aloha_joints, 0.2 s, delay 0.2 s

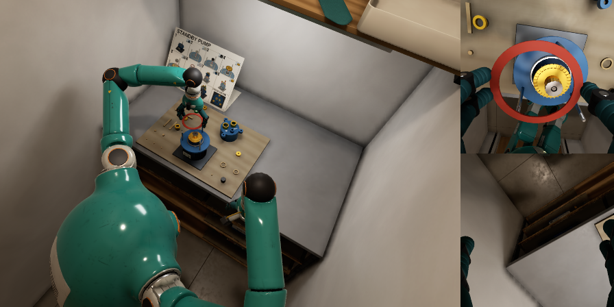R joints -5 140 77 104 -39 104 154, 325 -181 358, 0 0 -100, 0 100 0, 126, tips 0 -75 146, 12 74 147, -12 74 147. L joints 113 102 -68 112 -69 100 -16, 422 365 206, 0 0 -100, 57 -82 0, 88, tips 0 53 145, 12 -53 146, -12 -53 147. Torso joints 399. Base. Camera 72 -377 1145, 36 45 -82, 87 -49 11
[1.971, 1.777, -1.183, 1.957, -1.202, 1.746, -0.271, 0.70, 0.000, 0.053, 0.145, 0.012, -0.053, 0.146, -0.012, -0.053, 0.147, -0.090, 2.449, 1.337, 1.812, -0.674, 1.817, 2.690, 1.00, 0.000, -0.075, 0.146, 0.012, 0.074, 0.147, -0.012, 0.074, 0.147, 0.399, 0.000, 0.000, 0.000]

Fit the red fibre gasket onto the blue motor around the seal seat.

[1.958, 1.730, -1.153, 2.043, -1.185, 1.715, -0.373, 0.58, 0.000, 0.048, 0.145, 0.012, -0.049, 0.147, -0.012, -0.049, 0.147, -0.090, 2.449, 1.338, 1.812, -0.674, 1.817, 2.691, 1.00, 0.000, -0.075, 0.146, 0.012, 0.074, 0.147, -0.012, 0.074, 0.147, 0.399, 0.000, 0.000, 0.000]
